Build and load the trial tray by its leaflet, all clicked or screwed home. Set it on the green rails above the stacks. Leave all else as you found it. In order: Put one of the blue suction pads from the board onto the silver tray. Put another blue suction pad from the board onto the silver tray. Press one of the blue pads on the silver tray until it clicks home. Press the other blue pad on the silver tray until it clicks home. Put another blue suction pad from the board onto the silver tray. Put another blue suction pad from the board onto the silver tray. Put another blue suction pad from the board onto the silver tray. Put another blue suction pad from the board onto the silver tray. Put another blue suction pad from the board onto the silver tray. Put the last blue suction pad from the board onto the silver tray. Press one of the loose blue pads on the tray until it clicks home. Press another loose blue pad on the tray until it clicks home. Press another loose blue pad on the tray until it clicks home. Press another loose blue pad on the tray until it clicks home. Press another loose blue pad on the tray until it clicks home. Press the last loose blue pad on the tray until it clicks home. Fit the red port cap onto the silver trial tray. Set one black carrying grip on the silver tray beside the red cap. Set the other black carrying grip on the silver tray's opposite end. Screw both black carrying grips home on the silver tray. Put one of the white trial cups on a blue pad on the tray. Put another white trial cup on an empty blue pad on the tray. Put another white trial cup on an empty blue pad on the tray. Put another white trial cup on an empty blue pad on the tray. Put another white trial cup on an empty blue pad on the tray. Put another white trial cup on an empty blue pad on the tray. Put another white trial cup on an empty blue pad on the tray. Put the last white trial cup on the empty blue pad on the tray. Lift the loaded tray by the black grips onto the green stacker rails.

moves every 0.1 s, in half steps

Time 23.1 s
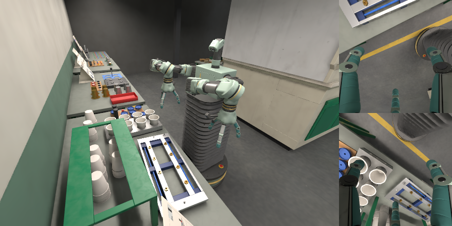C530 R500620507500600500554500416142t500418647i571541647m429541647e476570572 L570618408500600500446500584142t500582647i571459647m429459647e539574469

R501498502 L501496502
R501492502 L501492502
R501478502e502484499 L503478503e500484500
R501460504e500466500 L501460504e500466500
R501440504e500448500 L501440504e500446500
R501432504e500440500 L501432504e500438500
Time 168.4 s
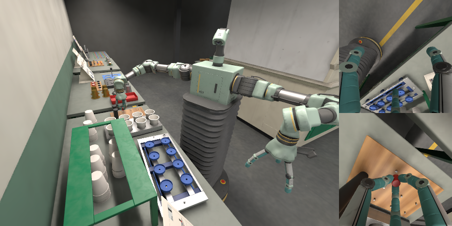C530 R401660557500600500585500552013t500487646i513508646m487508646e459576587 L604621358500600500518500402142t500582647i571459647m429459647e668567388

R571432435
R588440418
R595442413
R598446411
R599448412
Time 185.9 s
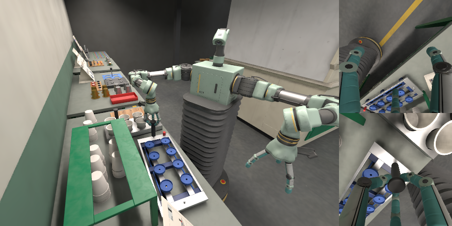C530 R477637461504600502585495552022t500482645i517510645m483510645e443582523 L604621358500600500518500402142t500582647i571459647m429459647e668568388

R503520503
R503518503
R500512503i483493491
hold
R500500503
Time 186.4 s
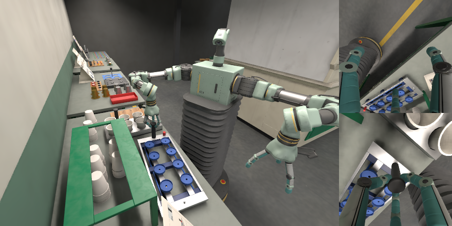C530 R478640461504600502585496552022t500483645i517510645m483510645e443584523 L604621358500600500518500402142t500582647i571459647m429459647e668568388

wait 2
Rt500504498i491496496m509496496
Rt500499500i499500500m501500500
Rt500498500i501501500m499501500
Rt500497500i502501500m498501500
Rt500497500i503502500m497502500
Rt500491500i507504500m493504500
Rt500491501i507504501m492504501
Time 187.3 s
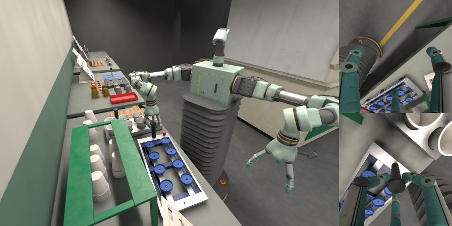C530 R477640462504600502585496552036t500475645i523513646m477514646e443584523 L604621358500600500518500402142t500582647i571459647m429459647e668568388

Rt500492502i506503501m494503501
hold
Rt500497500i502501500
R500482503t500498500
R500452503t500499500
R495422507t500499500i501501500m498501500
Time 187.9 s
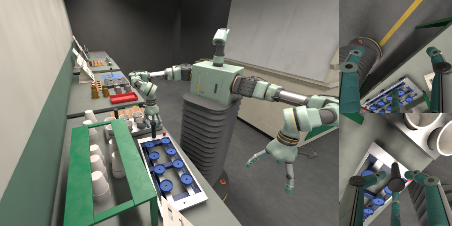C530 R477638462504600502585495552047t500468646i527516646m473516646e443583523 L604621358500600500518500402142t500582647i571459647m429459647e668568388

R486402511t500499500
R464410529i501501500
R432434552
R403464573
R387486586500502503500
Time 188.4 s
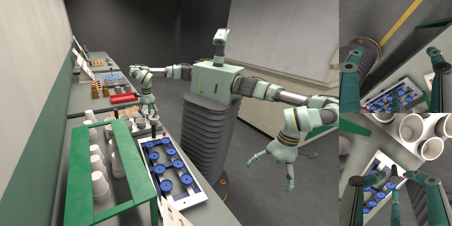C530 R471624466504600502585496552050t500467646i528517646m471517647e442573533 L604621358500600500518500402142t500582647i571459647m429459647e668568388

R382500590
R381506588
R381510588
R381512588500500503500
R381512588
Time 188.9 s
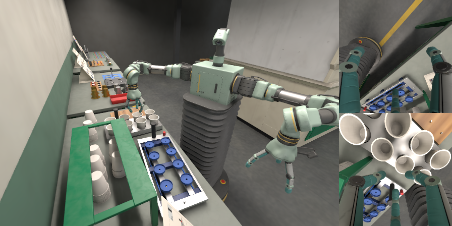C530 R445624485503600501586497552050t500467646i528517646m471517647e444571555 L604621358500600500518500402142t500582647i571459647m429459647e668568388

R383512587
R383510587500500503500
R383510587
R383512587
R384512589500500503500
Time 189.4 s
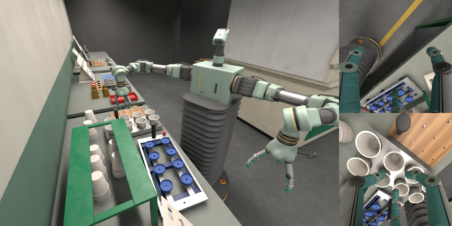C530 R421627502502600501586498552050t500467646i528517646m471517647e448572566 L604621358500600500518500402142t500582647i571459647m429459647e668568388

R384514589
R385516587498500504500
R403526573
R433542551
R466546528
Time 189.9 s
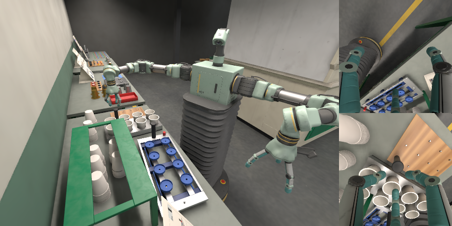C530 R399632517501600500586499552050t500467646i528517646m471517647e449573568 L604621358500600500518500402142t500582647i571459647m429459647e668568388

hold
R498514504
hold
hold
R501498502501500502500
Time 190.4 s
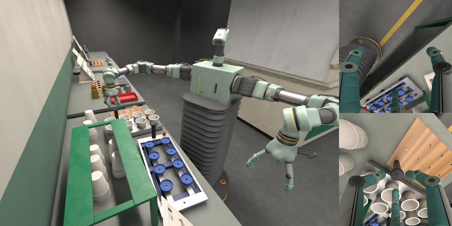C530 R397636519501600500586499552050t500467646i528517646m471517647e449574568 L604621358500600500518500402142t500582647i571459647m429459647e668568388

hold
hold
R505518503
R508538504
R509554505
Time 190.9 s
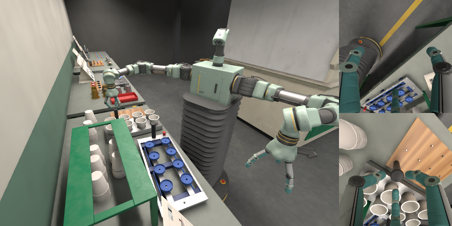C530 R398639519500600501586500552050t500467646i528517646m471517647e449575568 L604621358500600500518500402142t500582647i571459647m429459647e668568388

R505552503t500504500i497498500m503498500
R503540503t500512500i490494500m510494500
R501528502m510494500
Rt500512500i490494500m511494500
Rt500508500i492495500m508496500
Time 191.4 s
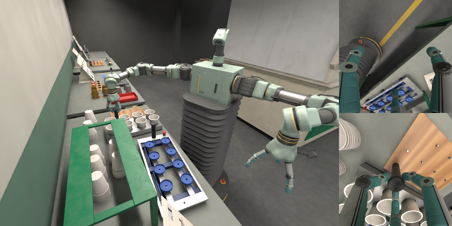C530 R398647519500600501586499552031t500478647i521512647m479512647e449578568 L604621358500600500518500402142t500582647i571459647m429459647e668568388

Rt500505498i493496497m507496497
Rt500509495i486492492m513492492
Rt500513492i481489488m518489488
Ri483490489
Rt500512494i484491490m518491490
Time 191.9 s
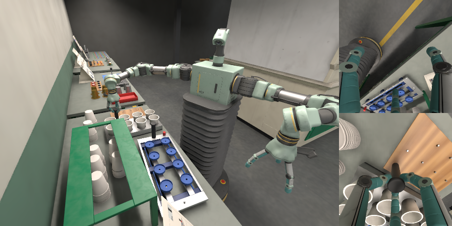C530 R398648519500600501586499552022t500482645i517510646m482509646e449578568 L604621358500600500518500402142t500582647i571459647m429459647e668568388

Ri484491491
hold
hold
R503494500
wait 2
R503496500
hold
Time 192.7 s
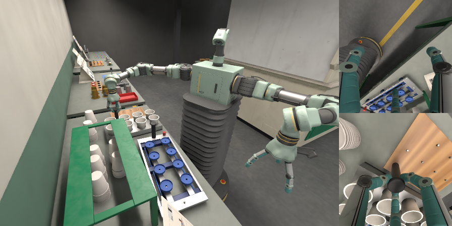C530 R398647519500600501586499552022t500482645i517510645m483509646e449578568 L604621358500600500518500402142t500582647i571459647m429459647e668568388

hold
R503482500
R506464501
R520436499
R539414497
R560394495
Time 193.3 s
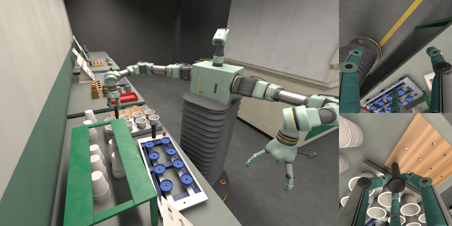C530 R401640519500600500586500552022t500482645i517510645m483509646e449575570 L604621358500600500518500402142t500582647i571459647m429459647e668568388

R572384493
R573390492
R566404493t500511495i483491491m518492490
R546436496
hold
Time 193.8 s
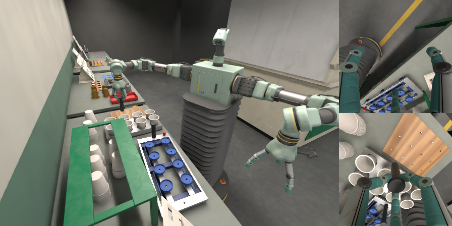C530 R413620517500600500586500552022t500482645i517510645m483510646e452571576 L604621358500600500518500402142t500582647i571459647m429459647e668568388

hold
hold
hold
hold
hold
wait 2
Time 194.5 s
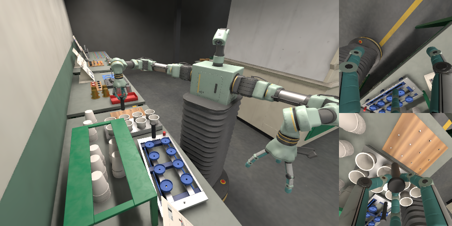C530 R414619517500600500586500552022t500482645i517510645m483510646e452570576 L604621358500600500518500402142t500582647i571459647m429459647e668568388

hold
B502504503
B506515511
B512531523
B516543532
B518548536
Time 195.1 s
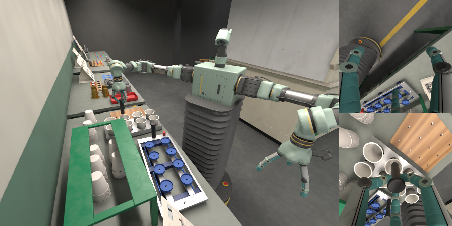C530 R418619500501600500583500556022t500482645i517510645m483510646e454570559 L616620351500600499523499403142t500582647i571459647m429459647e679568383

Rm519493490 B517545533
B514535526
B507518514
R489504522497500500500
R488506520
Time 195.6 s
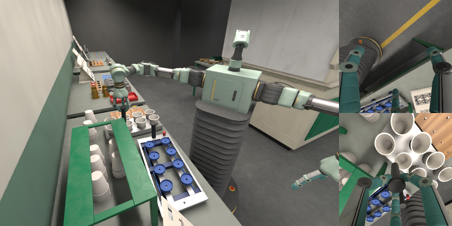C530 R428618472500600501578500562022t500482645i517510646m483510646e458570537 L637622338499600500531501405142t500582647i571459647m429459647e696568377

hold
hold
hold
Ri482492490
hold
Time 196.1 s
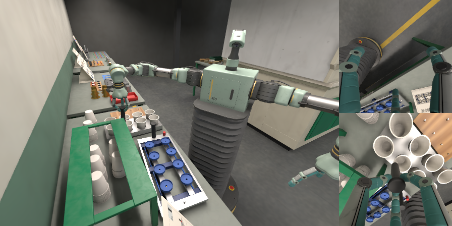C530 R427619473500600500578500562022t500483645i517510646m483510646e457570536 L635621340500600500531500405142t500582647i571459647m429459647e695568377

hold
hold
hold
hold
hold
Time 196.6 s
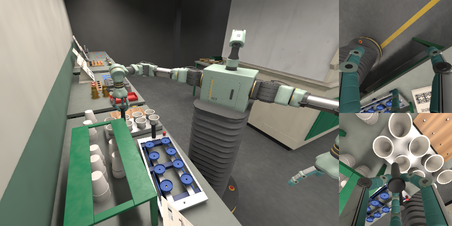C530 R427619474500600500578500562022t500483645i517510646m483510646e458570537 L635621340500600500531500405142t500582647i571459647m429459647e695568377

R528496480
R554494462
R583494438
R601496424
R609498412
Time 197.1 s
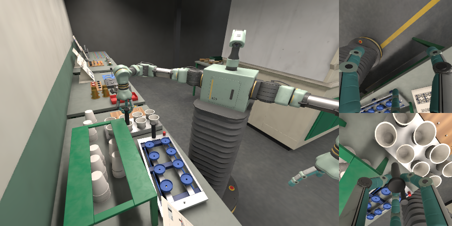C530 R437618466499600500578500562022t500483645i517510646m483510646e456570533 L636621340500600500531500405142t500582647i571459647m429459647e695568377

R612498407
R611500402
R610500401
R607502401
R605500397
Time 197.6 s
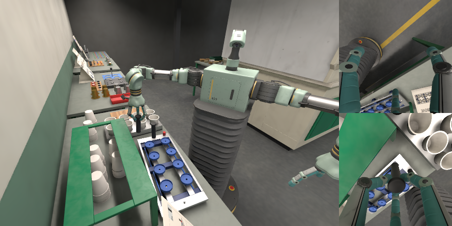C530 R459619446499600501578500562022t500483645i517510646m483510646e452571515 L636621340500600500531500405142t500582647i571459647m429459647e695568377

R602502397
R600500394
R597500391
R595500388
R592502388
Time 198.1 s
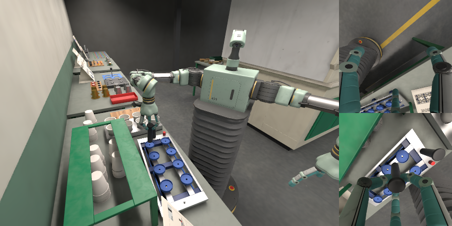C530 R479620424499600501578500562022t500483645i517510646m483510646e453573488 L636621340500600500531500405142t500582647i571459647m429459647e695568377

R590502386t500510496i481493490
R588502386
R585500383
R581500381
R577500379
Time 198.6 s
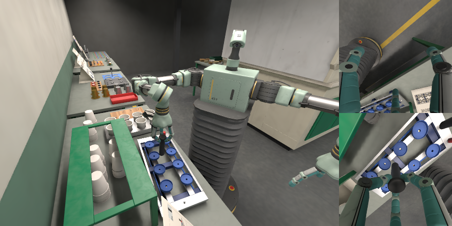C530 R497620400500600501578500562022t500483645i517511646m483510646e463573461 L636621339500600500531500405142t500582647i571459647m429459647e695568377

R574500379
R572500375
R569500375
R568500374
R565502373
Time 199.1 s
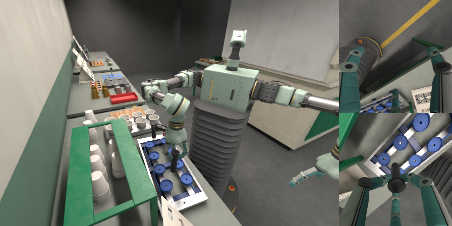C530 R511621374500600501578499562022t500483645i517511646m483510646e481571438 L636621339500600500531500405142t500582647i571459647m429459647e695568377

R562502373
R555500384
R543498401
R528498436
hold
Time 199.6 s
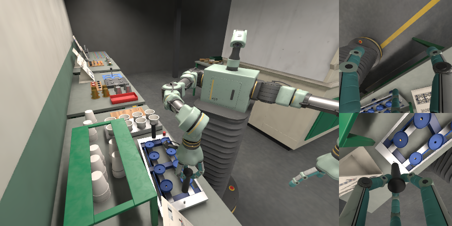C530 R522622352500600501578499562022t500483645i517511646m483510646e508568421 L636621339500600500531500405142t500582647i571459647m429459647e695568377

R502496493
R497496503t500509496i482491490m520493489
hold
hold
R497520505500500497500
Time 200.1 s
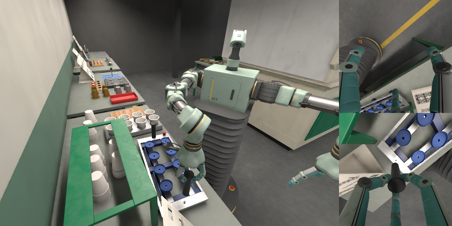C530 R522622350500600500578500562022t500483645i517510646m483510646e510568420 L636621340500600500530500405142t500582647i571459647m429459647e695568377

R492544506501500494500
R491566508501500492500
R491572508501500492500
R495560507502500493500
R497546505
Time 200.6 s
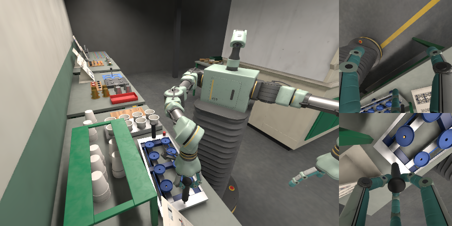C530 R521633350504600501578496562022t500483645i517510646m483510646e509576420 L636621340500600500531500405142t500582647i571459647m429459647e695568377

R501530504
R501522504
R501518507
R499516506
R499512506
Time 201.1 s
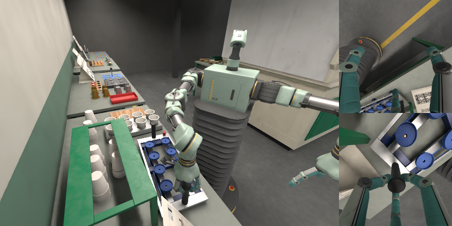C530 R521639350505600502578495562022t500483645i517510646m483510646e510579420 L636621340500600500531500405142t500582647i571459647m429459647e695568377

hold
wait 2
Rt500504498i490496495m510496495
Rt500500501i499500500m501500500
Rt500498500i501501500m499501500
Rt500497500i502501500m498501500
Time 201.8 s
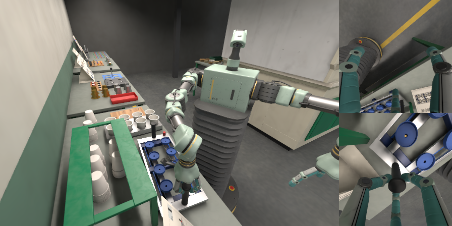C530 R521640350505600502578495562025t500482646i519512646m482512646e510580420 L636621340500600500531500405142t500582647i571459647m429459647e695568377

Rt500496500i503501500m497501500
Rt500491500i507503500m493504500
Rt500489501i509505501m491504501
Rt500491501i506503501
Rt500494501
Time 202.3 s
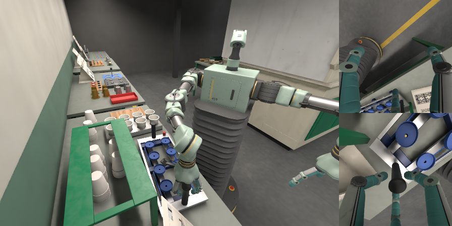C530 R521640350505600502578495562045t500471646i527516647m474516647e510580420 L636621339500600500531500405142t500582647i571459647m429459647e695568377

Ri501500500
R499480506 L484496505500496500500t500492500i493504500m507504500
R499452506 L454498506500488500500t500488500i490506500m510506500
R498422510500496500500 L416498511500480500500t500489500i490506500m510506500
R494402521499488498500 L383498515500472500500t500491500i491505500m509505500
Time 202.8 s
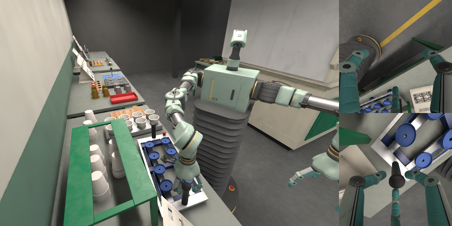C530 R521635350505600502578495563048t500468647i528516647m472516647e509576420 L631621340500600500535500406126t500571647i562464647m438464647e692567374

R484410541499482498500e448458524 L369498519500468500500t500494500i490505500m510505500
R472434571497476500500 L367498517500466500500t500495500i490506500m510505500
R464460599498474501500 L370498517500466500500t500495500i491506500m509505500
R456480620498470501500 L367500517500466500500t500494500i491506500m509506500
R452490631500468500500 L363498518498464501500t500492500i490506500m510506500
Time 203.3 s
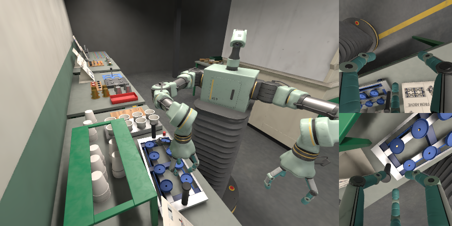C530 R516623363504600501567497574048t500468647i528516647m472516647e491571430 L605621342500600500555500417100t500562647i548472647m452472647e672565362

R450494638500466500500 L359500519498464501500t500492500i490505500m510506500
R448498640500466500500 L356498519498462501500t500491500i490505500m510506500
R448498640500466500500 L355500517500464500500t500492500i490506500m510506500
R448500640500466500500 L355498517498464501500t500492500i489506500m511506500
R447498638500466500500 L355500517498464501500t500490500i491505500m509505500
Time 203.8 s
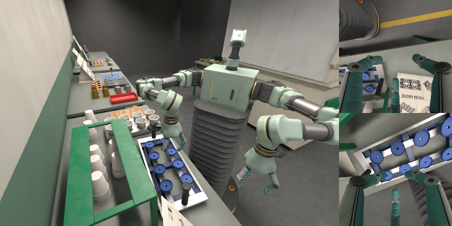C530 R505622390503600500548498587048t500468647i528516647m472516647e469572451 L576622345501600500575500433069t500549647i534480647m466480647e645566354

R448498637500466500500e431508615 L356500519498462501500t500488500i495503500m505503500
R448498637500466500500e439506619 L356500519500462503500t500488500i497502500m503502500e354506504
R450498638500466500500 L356500519501462502500t500498499i498502499m503502499
R448498637501466502500 L355498517498464501500t500491497i486508495m514508495
R450498638501466502500 L355500517498464501500t500495500i499500500m501500500
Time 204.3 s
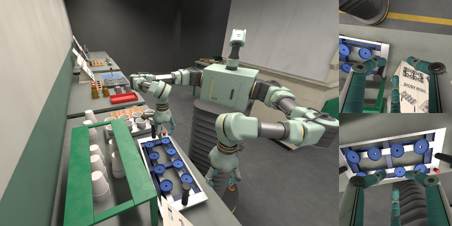C530 R494622417502600500527499596048t500468647i528516647m472516647e456572477 L546622348500600501589500455048t500537646i526485646m475485646e616567355

R448498637501466502500 L357504517498464501500t500490498i491505497m509505497
R448498637500466500500 L369510516498466501500t500483495i485509493m515509493
R450498635498466501500 L405528513498472501500t500501500i505497501m495497501
R451498634498466501500 L445542508498480501500t500505502
R453500633500466503500 L480538504t500510504
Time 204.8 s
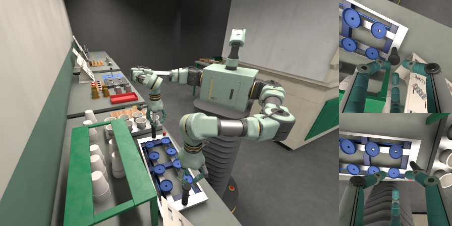C530 R483623444501600500503500600048t500468647i528516647m472516647e452570507 L522626351501600500597499476035t500528645i521488645m479488645e592570363

R460506622501468502500
R470526591501474502500
R483540555501482502500
R492538525
hold
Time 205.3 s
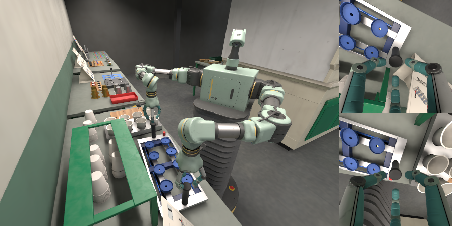C530 R477628462501600500486500599048t500468647i528516647m472516647e455572528 L521629351500600500597500477048t500532647i527484646m473484646e591572364

hold
hold
hold
R504496502
hold
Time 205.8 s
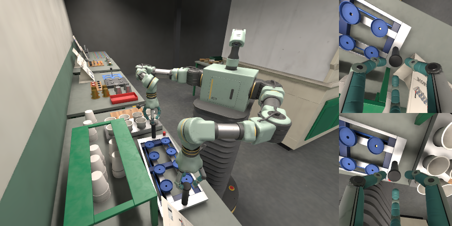C530 R477629462500600500486500599048t500468647i528516647m472516647e455572529 L521629351500600500597500477048t500532647i527484646m473484646e591572364

L504498499
L507498499
hold
hold
hold
hold
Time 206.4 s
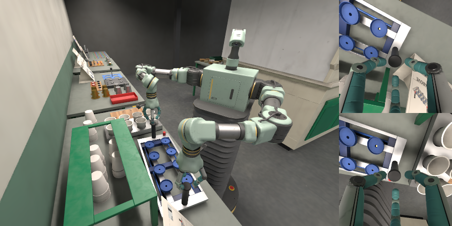C530 R477629462500600500486500599048t500468647i528516647m472516647e455572529 L522629351500600500597500477048t500532647i527484646m473484646e592572363

R508520501 L503520500
R513540500 L503542500
R514560499 L503562500
R510562500t500504500i496498500m504497500 L504562502t500495500i497502501m503502501
R507550499t500512500i490494500m511493500 L503552503501498502500t500487500i490506501m510506501
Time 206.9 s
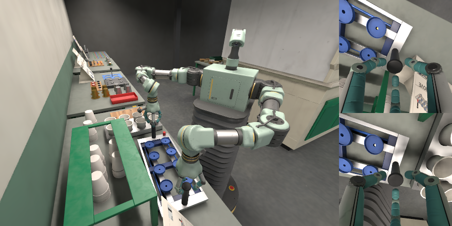C530 R478637461500600500486500599047t500469647i527516647m473516647e455575528 L522637350500600500597500477047t500531647i527484646m473484646e591577364

R504536502t500512500i490494500 L503536503i490506500m510506500
Rt500512500i489494500m511494500 Lt500489500i489506500m511506500
Rt500503499i496498498m505497498 L504506502500500500500t500495498i494504497m506504497
R503500500t500507497i490494495m510494495 Lt500491496i489507494m511506494
Rt500512493i484491490m516491490 Lt500486493i482511490m516510490
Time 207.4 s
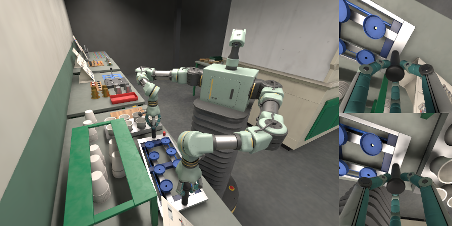C530 R478641462500600500486500599024t500480646i518510646m483509647e455577528 L522642351500600500598500478024t500519646i518489647m484490646e591580364

Rt500515493i481490490m518490490 Lt500490495i487508493m512507494
R503498500m518490490 Lm511506495
Rt500513494
hold
L503498500
L503500500
R503498500498514501500 L503500500500524500500
R503498500498538501500 L503500500500564500500
R503498500500562500500 L503500500500604500500i487509493m511507494
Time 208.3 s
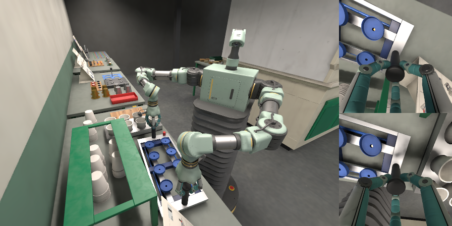C530 R478642461500600500492500600022t500482646i518510646m484509646e455577528 L522642351500600500595500468022t500519646i517489646m484491646e591580364

R503498500500578500500 L503500500500628500500i489509494m511506494
R503498500500584500500 L503500500500636500500t500490496i488510494m512506494
R503498500500584500500 L504500499500638500500t500488495i486511492m514507493
R503498500500584500500 L504500499500638500500t500487494i485512491m516508492
R503498500500584500500 L504498499500640500500t500486493i484513490m517508491
